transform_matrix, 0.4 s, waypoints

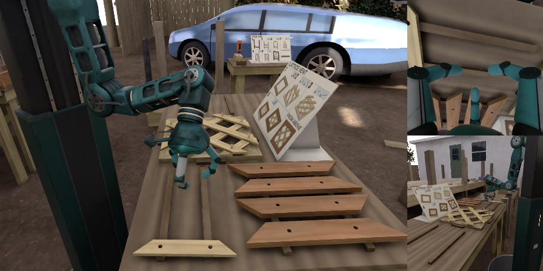R 380 45 934, -1 1 -100, -32 95 2, 55, tips 0 -36 142, 31 18 142, -31 18 142. Base. Camera 723 -365 1321, -53 72 -45, 81 59 -1
matrix: -0.947 -0.320 -0.013 0.380 -0.320 0.947 0.012 0.045 0.009 0.016 -1.000 0.934; gripper: 0.055; thumb: 0.000 -0.036 0.142; index: 0.031 0.018 0.142; middle: -0.031 0.018 0.142
base: 0.000 0.000 0.000

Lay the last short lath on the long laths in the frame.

matrix: -0.971 0.238 0.002 0.447 0.238 0.971 0.003 -0.057 -0.001 0.004 -1.000 0.921; gripper: 0.056
